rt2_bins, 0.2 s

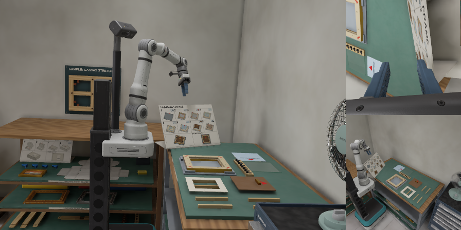R 388 224 363, 12 -44 -89, -21 87 -46, 40. Base. Camera 60 -1975 567, 11 98 -16, 99 -10 5

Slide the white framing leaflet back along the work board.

0 132 152 112 121 126 143 163 128 128 128
